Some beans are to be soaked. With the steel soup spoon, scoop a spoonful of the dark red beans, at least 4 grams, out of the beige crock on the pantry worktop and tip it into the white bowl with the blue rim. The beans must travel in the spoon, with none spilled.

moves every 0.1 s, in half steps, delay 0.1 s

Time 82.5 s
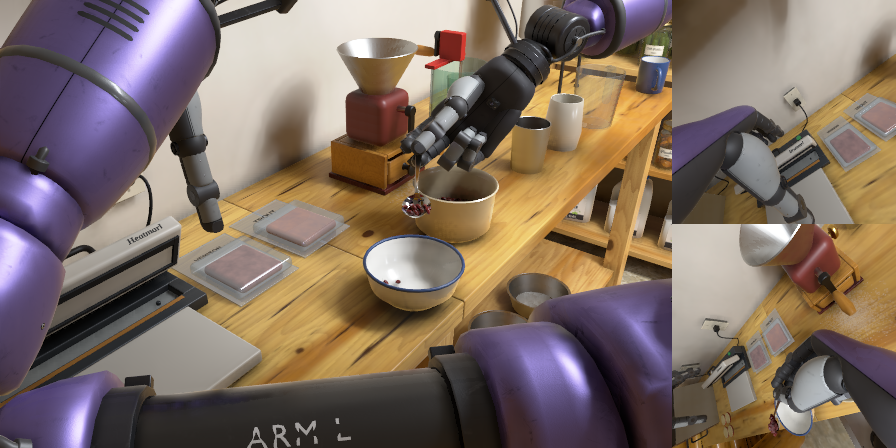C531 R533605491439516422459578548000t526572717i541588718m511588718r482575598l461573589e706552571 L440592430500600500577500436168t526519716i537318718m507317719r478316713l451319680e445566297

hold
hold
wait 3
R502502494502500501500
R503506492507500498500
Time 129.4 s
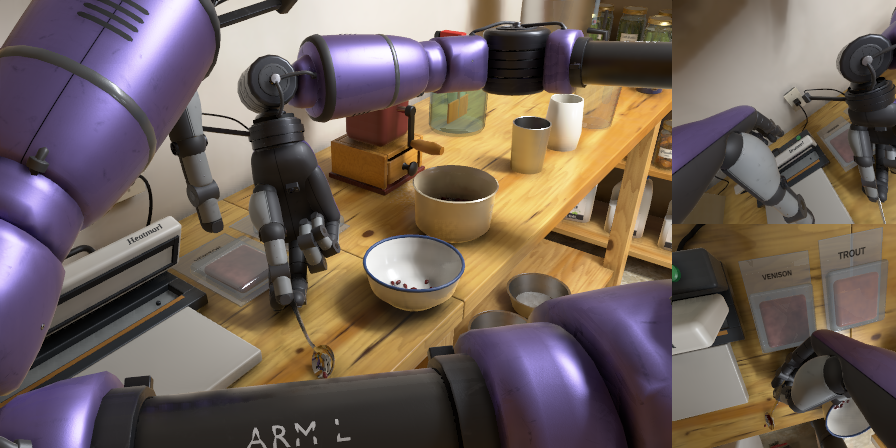C531 R477643441510547412513587548000t526571717i541587717m511589719r482575598l461573589e584576524 L440592430500600500577500436168t526519716i537318718m507317719r478316713l451319680e445566297

R503498499500500500500
hold
hold
R501490498
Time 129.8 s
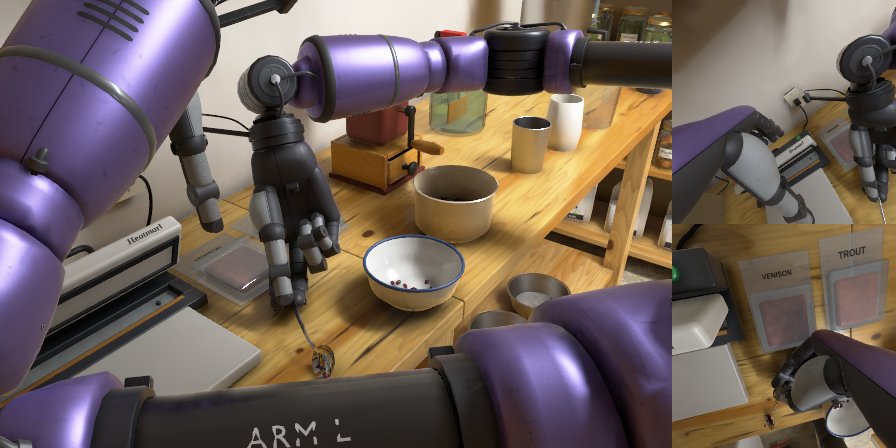C531 R477643441510547412513587547000t526571717i541587717m511589719r482575598l461573589e583576524 L440592430500600500577500436168t526519716i537318718m507317719r478316713l451319680e445566297

R503480499
R504464499
R507454505
R514446513506500502500
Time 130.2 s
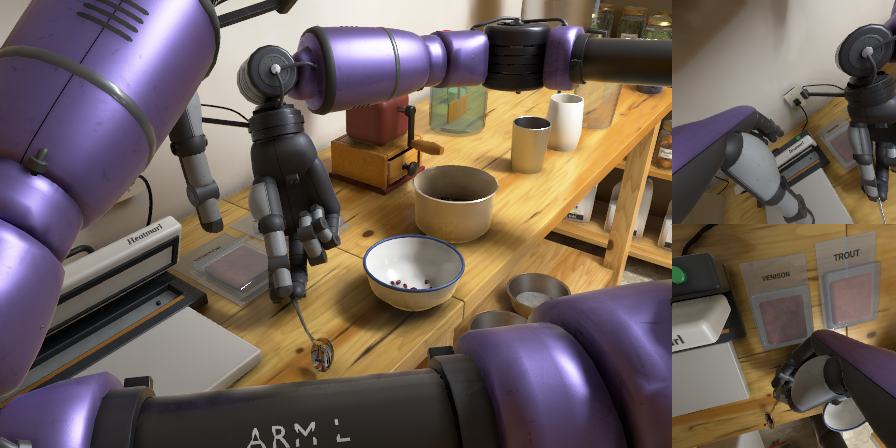C531 R477638441509547412513587547000t526571717i541587717m511589719r482575598l461573589e584574524 L440592430500600500577500436168t526519716i537318718m507317719r478316713l451319680e445566297

R525442526510502501500
R536434542514504503500
R544430551516504502500
R549430555518504502500
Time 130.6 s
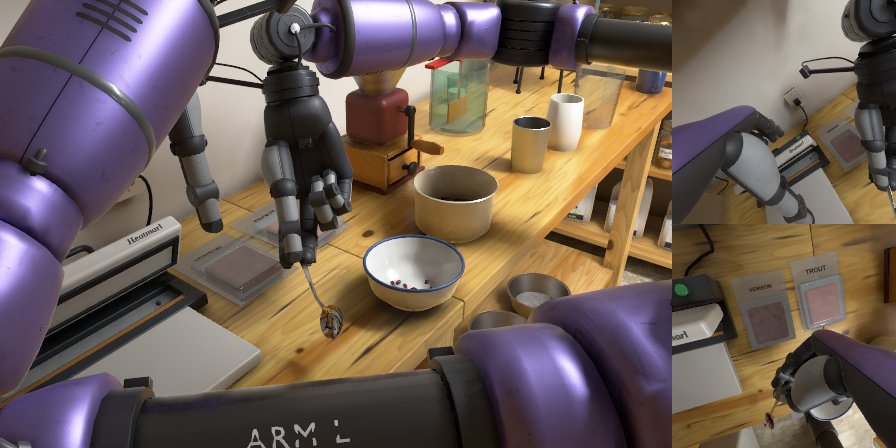C531 R482625449505555416512583555000t526571717i541587717m511589719r482575598l461573589e589565531 L439592430500600500577500436168t526519716i537318718m507317719r478316713l451319680e445566297

R552432552521504501500
R557434548525506502500e533436522 Le498508516
R563436543529506502500t500519493m498487493e532432518
R568438541531506502500e530434512
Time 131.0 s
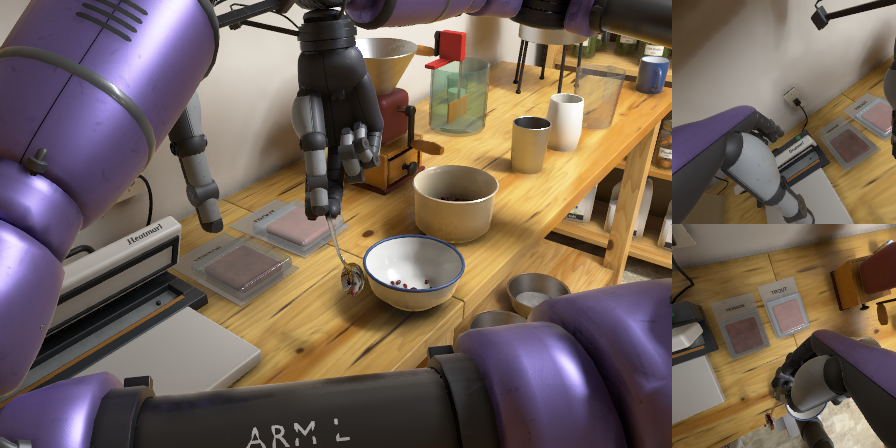C531 R493612462496569428513572568000t526571717i541587717m511589719r482575598l461573589e599550540 L439592430500600500576500436168t526519716i537318718m507317719r478316713l451319680e445566297

R569440539532506500500e531436509
R567444534532508500500
R567454528532508500500
R561474509532508500500e510432482
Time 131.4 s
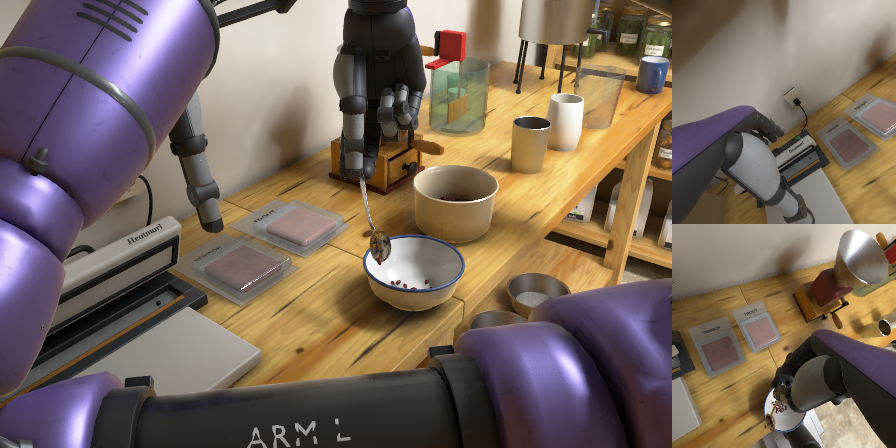C531 R507601472487584447516555582000t526572717i541587717m510588718r482575598l461573589e611534545 L440592430500600500576500436168t526519716i537318718m507317719r478316713l451319680e445566297

R553496493532508499500e500424468
R538516482526506498500e483450464
R524530481520504497500
R505538485
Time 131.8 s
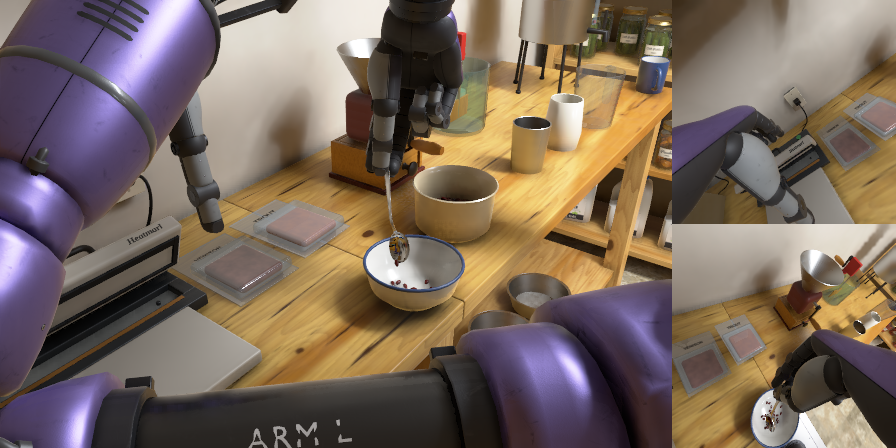C531 R517602472480592466520537591000t526572717i541587717m510588718r482575598l461573589e615517542 L440592430500600500577500436168t526519716i537318718m507317719r478316713l451319680e445566297

R493538485
R489530483
R490520481
R488510481500500500500
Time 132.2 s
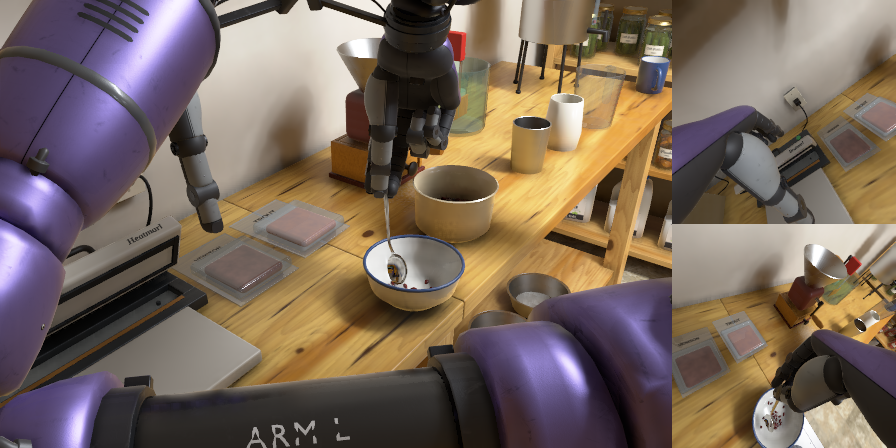C531 R515610469483593469521534592000t526572717i541587717m510588718r482575598l461573589e609519538 L440592430500600500577500436168t526519716i537318718m507317719r478316713l451319680e445566297

R486504480
R487500483
R488494485
R493488489
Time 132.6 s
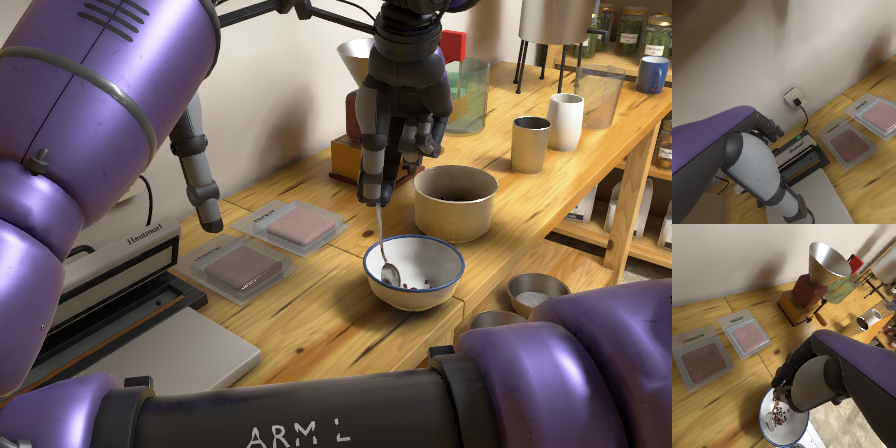C531 R512611465483594469521534592000t526572717i541587717m510588718r482575598l461573589e605520535 L439592430500600500577500436168t526519716i537318718m507317719r478316713l451319680e445566297

R497484490
R503482497
R507482505
R514484513
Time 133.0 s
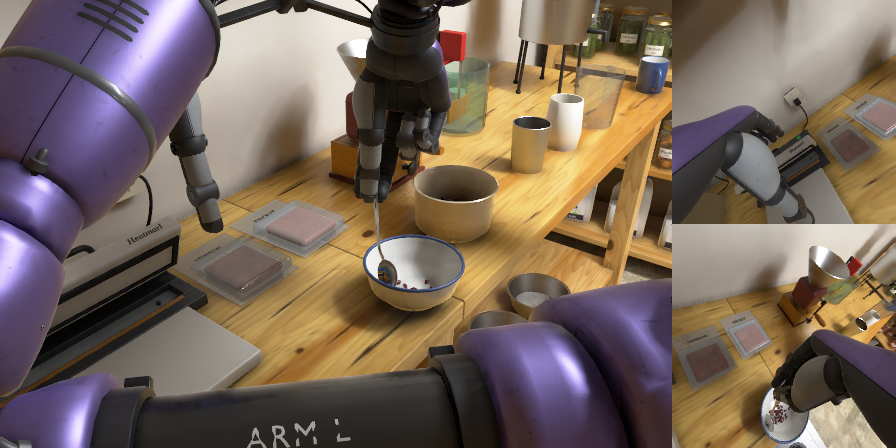C531 R511608464483594469521534592000t526572717i541587717m510588718r482575598l461573589e604519533 L439592430500600500577500436168t526519716i537318718m507317719r478316713l451319680e445566297

R521488518
R519492513
R512492508
R506494502
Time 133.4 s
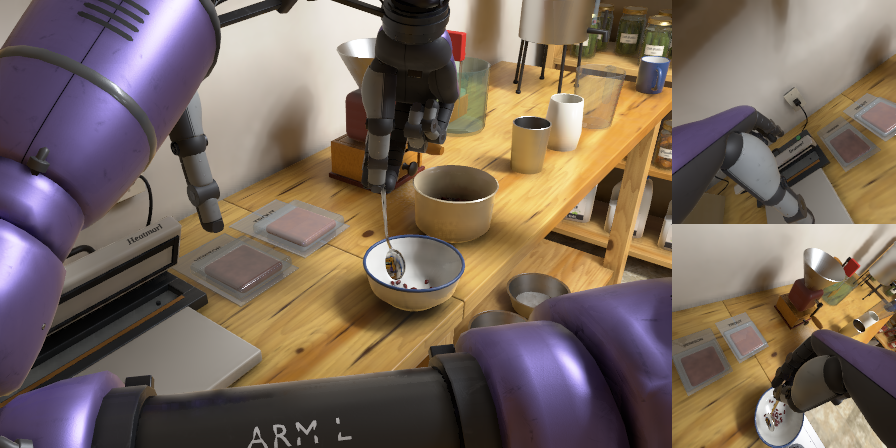C531 R514606468482593469520534592000t526572717i541587717m510588718r482575598l461573589e608518537 L440592430500600500577500436168t526519716i537318718m507317719r478316713l451319680e445566297

Rt499518493
hold
hold
R503492499
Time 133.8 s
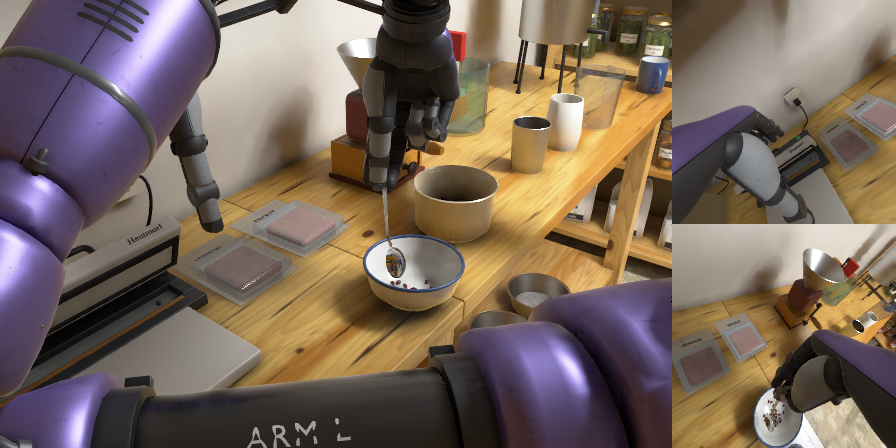C531 R515606468482593469521534592000t526572716i541587717m510588718r482575598l461573589e609518537 L440592430500600500577500436168t526519716i537318718m507317719r478316713l451319680e445566297

R504482501
R505468504
R506458506
R501458504496498499500
